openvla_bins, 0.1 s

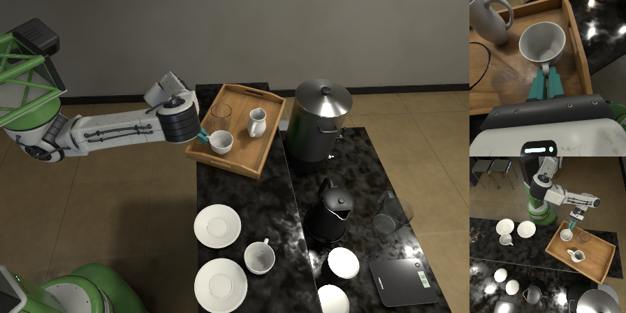R -113 -69 1140, 70 61 39, -32 74 -58, 11. Camera 916, 3 -61 -79

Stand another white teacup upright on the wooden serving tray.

127 127 128 128 129 127 138
